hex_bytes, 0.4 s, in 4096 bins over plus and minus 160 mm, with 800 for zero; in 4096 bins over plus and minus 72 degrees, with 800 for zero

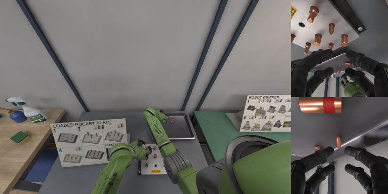R 158 716 523, 52 72 46, -66 0 75, 17, tips 19 -17 146, 18 17 147, -18 17 147, -18 -17 147. L -3 654 246, 38 82 43, -75 0 67, 21, tips 18 18 147, 18 -19 147, -18 -18 147, -18 18 146. Base. Camera 776, 0 68 73, 100 0 0

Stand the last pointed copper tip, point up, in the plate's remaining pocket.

7F480880D800800800DD48008008008008008008008008008008008007FD80581C800800800D55800800800800800800800800800800800800800800800
